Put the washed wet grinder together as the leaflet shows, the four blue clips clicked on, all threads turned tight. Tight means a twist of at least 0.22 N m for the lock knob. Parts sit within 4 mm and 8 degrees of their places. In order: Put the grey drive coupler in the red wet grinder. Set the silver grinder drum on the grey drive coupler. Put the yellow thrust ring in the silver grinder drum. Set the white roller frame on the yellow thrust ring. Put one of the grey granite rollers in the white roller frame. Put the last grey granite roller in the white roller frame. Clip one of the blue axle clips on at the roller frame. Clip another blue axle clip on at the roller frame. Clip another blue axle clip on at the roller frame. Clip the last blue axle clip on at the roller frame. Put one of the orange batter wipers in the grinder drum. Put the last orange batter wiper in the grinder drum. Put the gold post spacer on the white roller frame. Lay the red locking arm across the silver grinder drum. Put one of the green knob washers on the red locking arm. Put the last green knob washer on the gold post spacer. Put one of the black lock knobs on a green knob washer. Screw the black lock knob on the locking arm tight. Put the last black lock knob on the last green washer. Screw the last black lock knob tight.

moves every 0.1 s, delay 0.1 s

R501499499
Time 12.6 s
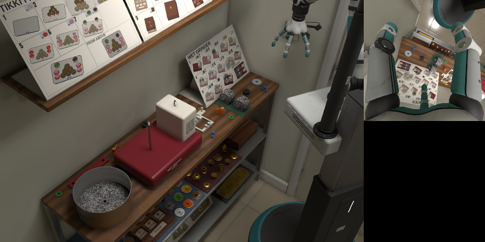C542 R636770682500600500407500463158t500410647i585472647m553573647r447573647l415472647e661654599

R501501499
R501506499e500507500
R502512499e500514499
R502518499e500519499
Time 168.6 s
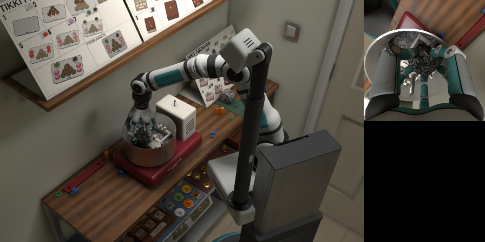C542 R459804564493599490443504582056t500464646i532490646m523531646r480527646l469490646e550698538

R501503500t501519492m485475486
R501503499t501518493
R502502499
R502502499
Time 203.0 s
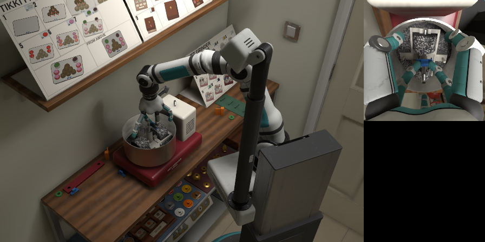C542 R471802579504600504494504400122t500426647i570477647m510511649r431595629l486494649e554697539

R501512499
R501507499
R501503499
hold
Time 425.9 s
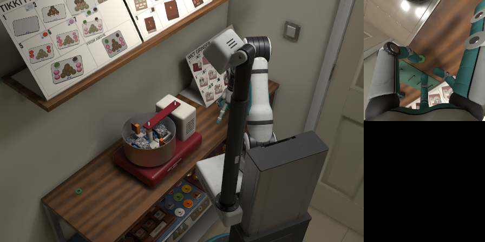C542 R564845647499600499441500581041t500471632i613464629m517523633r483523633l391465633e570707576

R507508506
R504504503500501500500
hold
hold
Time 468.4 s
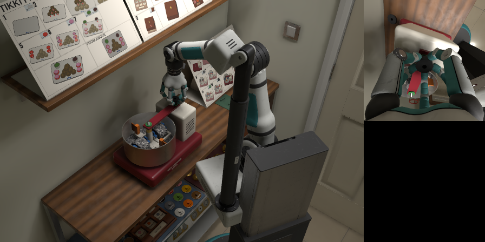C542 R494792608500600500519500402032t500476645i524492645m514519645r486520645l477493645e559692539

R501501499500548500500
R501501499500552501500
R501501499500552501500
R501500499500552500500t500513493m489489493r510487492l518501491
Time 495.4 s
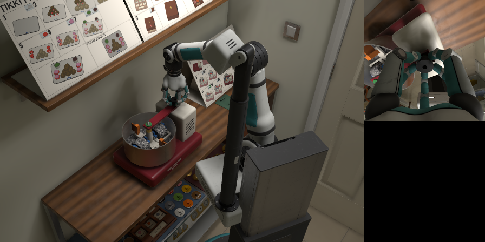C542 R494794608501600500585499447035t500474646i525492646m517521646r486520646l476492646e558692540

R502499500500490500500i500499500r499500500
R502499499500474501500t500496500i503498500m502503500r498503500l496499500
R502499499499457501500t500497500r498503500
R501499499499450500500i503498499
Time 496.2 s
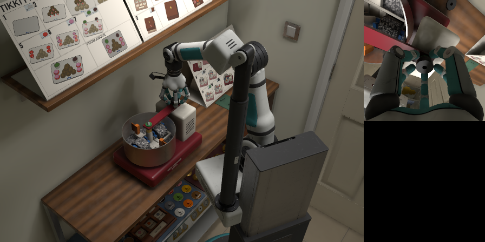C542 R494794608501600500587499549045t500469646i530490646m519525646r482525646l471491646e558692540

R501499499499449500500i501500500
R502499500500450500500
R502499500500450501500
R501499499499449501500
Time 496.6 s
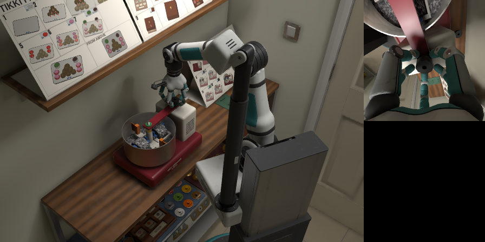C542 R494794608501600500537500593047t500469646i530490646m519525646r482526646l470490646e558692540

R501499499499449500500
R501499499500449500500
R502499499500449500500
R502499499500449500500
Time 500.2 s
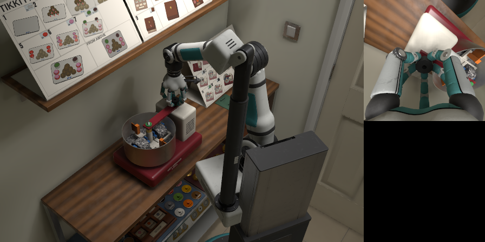C542 R494794608501600501413501450033t500475646i523492646m514520645r487519646l477492646e558692539

R502498498500537500500
R502498498500536500500
R502498498500536500500
R501498498500535500500
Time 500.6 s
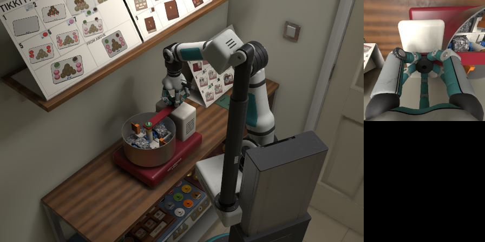C542 R494794608501600500401501515033t500475646i523492645m514520645r486519646l477492646e558692540

R501498498500535500500
R501498498500536500500
R501497498500536500500
R501497498500535500500m491484491r510484490
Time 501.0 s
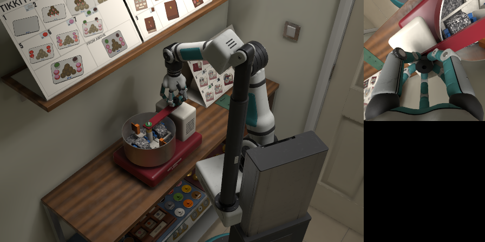C542 R494794608501600500419501558033t500475646i523492645m514520645r486519646l477492646e558692540

R501498498500535500500
R501497498500536500500
R501497498500536500500
R501497498500535500500
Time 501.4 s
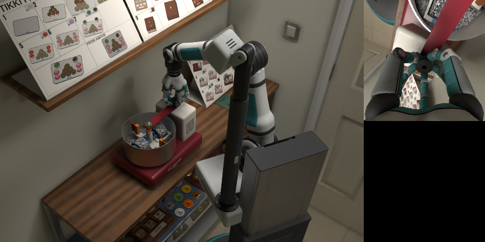C542 R494794608501600500467501594033t500475646i523492645m514520645r486519646l477493646e558692540

R501497498500535500500
R501497498500536500500
R500497498501536500500
R500497498501536500500i482505491m492483491r509483490
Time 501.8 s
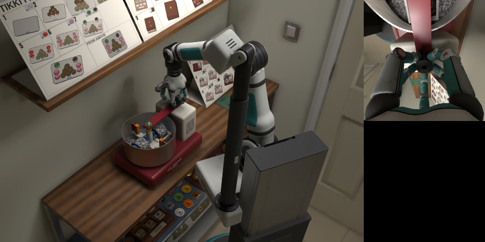C542 R494794608501600499521500598033t500475646i523492645m514520645r487519646l477493646e558692540

R500497498500535500500
R500497498500535500500
R500497499500536500500
R500497499500536501500
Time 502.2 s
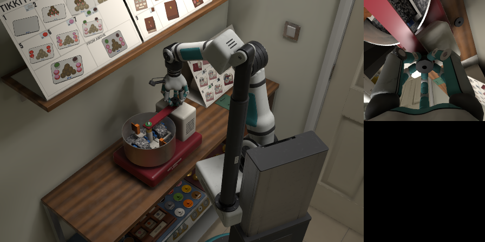C542 R494794608502600499568499573033t500475646i523492646m515520646r487519646l478493645e558692540

R500497499501536501500
R500497499501536500500
R500497499500536500500i482508490m488485490r505481490l517502491
R500497500500536500500i483510490m486487490r503479490l517499491
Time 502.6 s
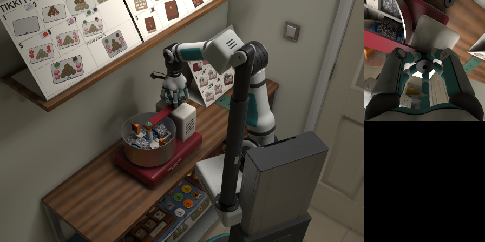C542 R494794608501600500596499528033t500475645i522489646m518517645r490521645l477497645e558692540

R500497499500536500500t500513493i485513490m485489491r501477490l519495491
R500497499500537500500i486515491m484491492l520494491
R500497499501531500500i487516491r500476490l520493491
R500497499501521500500i487518491m483492492r498475490l520492491
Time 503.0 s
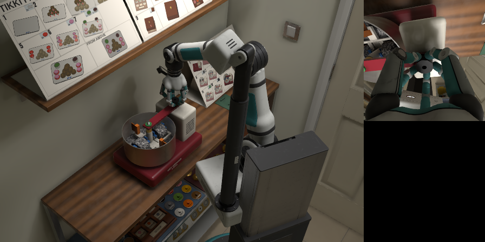C542 R494794608501600499597499476032t500476645i520487645m518515645r492522645l477498645e558692540

R500497499500515501500i488520491m482493492l521491491
R500497499500514501500i488521491r497474489l521490490
R501499499500496500500i489522491m481494492l522489490
hold
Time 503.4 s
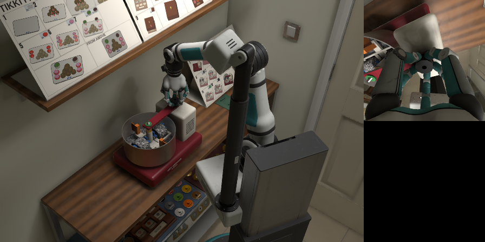C542 R494794608501600499591499460032t500476645i520487645m518516645r492522645l477497645e558692540

R501499499
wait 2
R501499499500501500500t500507497i491508495m492495496r504488495l513496495
R501499499500500500500t500501500i499501500m499499500r500499500l501500500
R501499499500499500500t500499500i501500500m501500500r499500500l500499500
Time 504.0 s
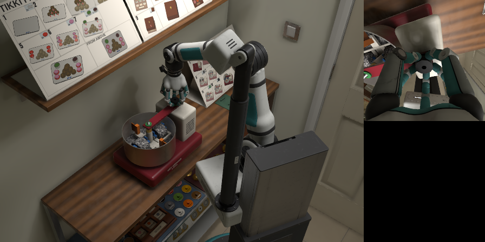C542 R494794608501600499595499468032t500475645i521487645m516517645r491522646l476495646e558692540

R501499499500499500500m500501500r499500500l500499500
Rt500499499i501501499r499500499l500499499
Ri501501500m500501500r498500500l499499500
Rt500496500i505500500m502504500r496502500l496498500
Rt500494501i508501500m503507500r492504500l494496500
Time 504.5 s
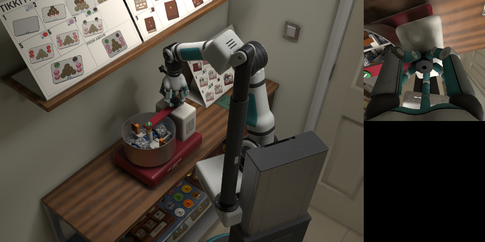C542 R494794608501600499595498469037t500473645i523487645m518519646r489524646l474495646e558693540

Ri508502500m502506500r492504500l495496500
R502498499i505502501m501504501r495502501l497497501
R502490499t500499501
R502481499i501501501l499499501
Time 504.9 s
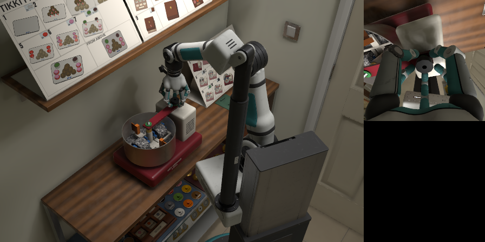C542 R494794608501600499595498469049t500468646i531489646m520525646r482527646l469491646e558692540

R501478500m500501500
R501481500
R501489500r499499500
hold
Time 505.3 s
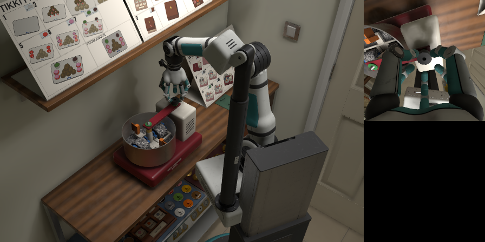C542 R494786608501600499595499469050t500467647i532489647m520526647r481527647l468490647e560692538

hold
R502499499
Rt500505502i496501501m497497501r498504500l504501501
Rr495508502
Rt500505502i496501501
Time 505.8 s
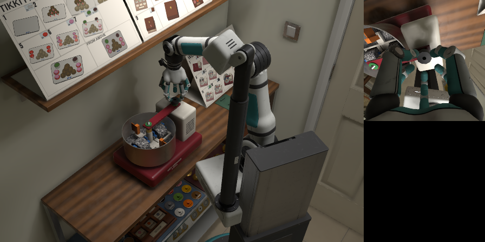C542 R494785608501600499595498469050t500468647i531490647m519526647r480527647l469490647e560692538

Rt500507500i496502501m498497501r494507502l504501501
Rt500508499m498497500r494507501l504501500
Rt500510498i496502500m498497500r494508501l504501500
Ri496501500m498497500r495508501l504501500
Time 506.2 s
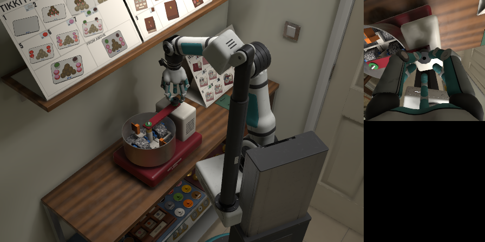C542 R494785608501600499595498469049t500475649i527491648m517523648r474535649l473491648e560692538

Ri496501500m498497500r495508500l504501500
Ri495501499m498497500r494508500l504501499
Ri495502499m498496500r494508500l505502499
Ri494502499m497496500r494508500l505502499
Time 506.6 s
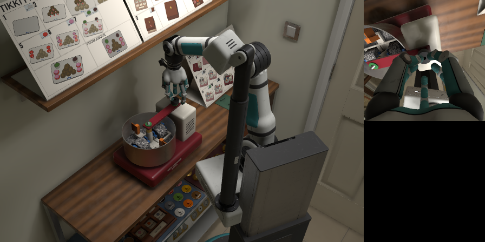C542 R494785608501600499595498469049t500484647i522493648m514520648r467546650l478493648e560692538

Ri495502499m497496499r494508499l505502499
Rm497496499r494508499
R502499500501499500500m498497499r494508499
R504499502501494501500r494508499
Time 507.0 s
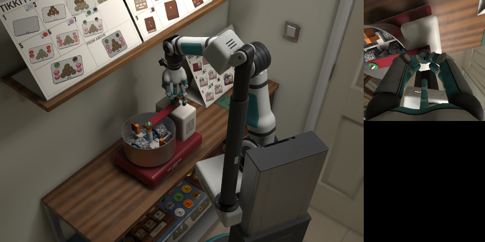C542 R494785608501600499595498469053t500484647i516495647m511515647r460556649l484495647e560692538

R507498505501488501500r494508498
R511498509501480502500r494508498
R513500512501472503500r494508497
R514501513501468503500r495508497
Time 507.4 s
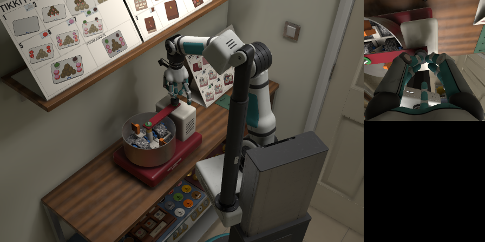C542 R496785611500600501599500487060t500484647i515495647m510513647r452565648l484495647e561691537

R514502514501467503500r495508497
R514505514500465503500r495507496
R513507513499464504500r494507496
R513510514499463504500r494507496
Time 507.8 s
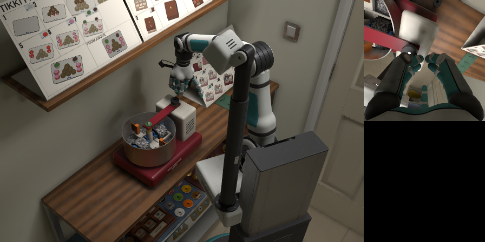C542 R501786616495600500595505530067t500484647i515495647m510513647r447574645l484495647e562692539

R513513514499462503500r495507496
R512516514499462503500r495507495
R511518515498462503500r495507495
R510521515497462503500r495507495
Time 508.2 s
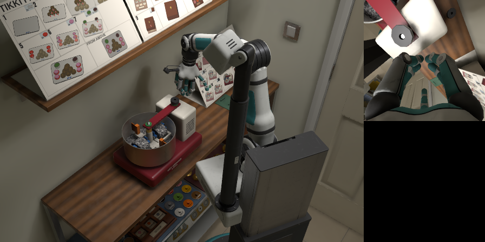C542 R507793623491599493558511581074t500484647i515495647m510513647r440583639l484495647e561693546

R509523515497462503500r495507494
R507525515497462502500r495507494
R505527515497463501500r496505495
R502528515497463501500
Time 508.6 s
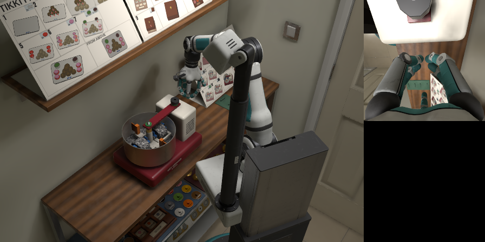C542 R510802629493599485511516598081t500484647i515495647m510513647r434591634l484495647e556699558

R499528514497462500500
R496528514497462500500
R492526514497463500500
R490522513497463499500
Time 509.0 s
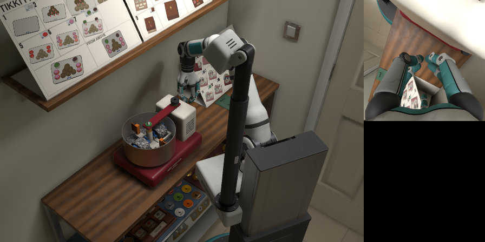C542 R509816636505597478450522584084t500484647i515495647m510513647r431594630l484495647e549708570

R488517512497462498500
R486513510498462497500
R485510510499463497500
R485506509498464497500
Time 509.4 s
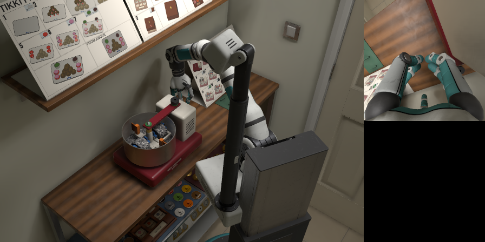C542 R504824642520596480413527541084t500484647i515495647m510513647r431594630l484495647e540718578

R486504508498465497500
R488503507500469498500
R490501506500473498500
R491500505500475498500
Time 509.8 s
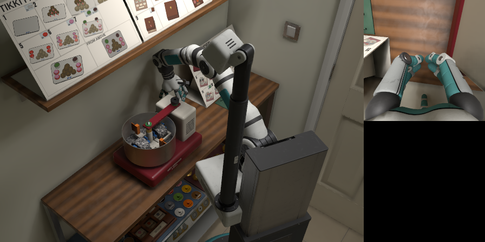C542 R498827646532594492405532492084t500484647i515495647m510513647r431594630l484495647e533723578

R491500504500475498500
R491499504501475498500
R491498504501476498500
R491498504501476498500
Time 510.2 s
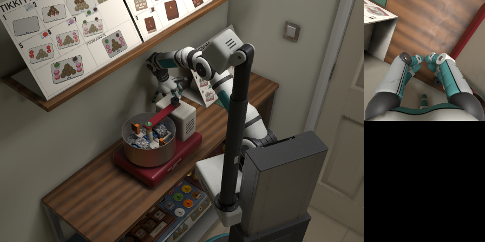C542 R493827649536593505417535457084t500484647i515495647m510513647r431594630l484495647e530723576

R491498504501476498500
R490497505502475498500
R489496505502474498500
R488496505502474498500
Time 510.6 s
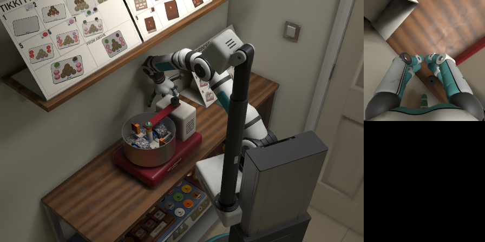C542 R488827652535592520440538430084t500484647i515495647m510513647r431594630l484495647e528722573

R488497505502476498500
R490501504502480499500
R493505503501485500500
R497512501501490500500
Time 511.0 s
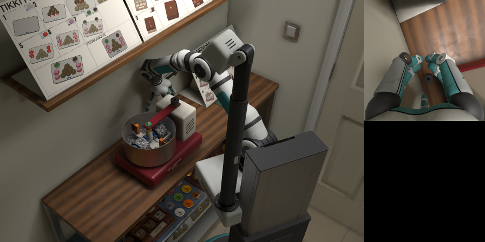C542 R483826655528590533470541414084t500484647i515495647m510513647r431594630l484495647e528720570

R499518500501494500500
R501519500500497500500
R501517500
R501512499
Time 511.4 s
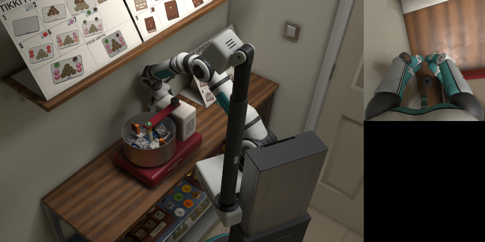C542 R481834655525590537479542412084t500484647i515495647m510513647r431594630l484495647e526722571

R501507499
R502503499
hold
hold
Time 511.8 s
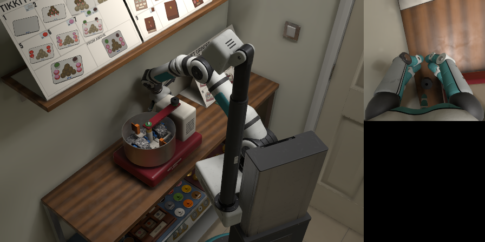C542 R481838655525590537479542412084t500484647i515495647m510513647r431594630l484495647e525724572

hold
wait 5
R502506500
R502514500
R502515500
